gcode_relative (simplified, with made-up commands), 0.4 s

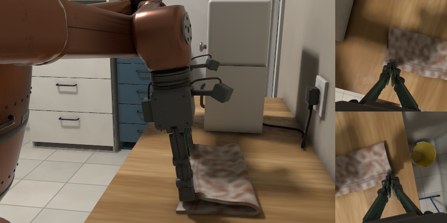R 632 -117 762, 14 0 -99, 5 -100 0, 3. L 609 120 761, 14 0 -99, 4 -100 0, 3. Camera 687 -682 1064, -15 95 -28, 99 15 0

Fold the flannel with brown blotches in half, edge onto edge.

T1 G91 G1 X-0.3 Y-0.1 Z-0.3 A0.0 B0.0 C0.0 S40.4
T2 G91 G1 X0.4 Y0.0 Z0.4 A0.0 B0.0 C0.0 S40.0
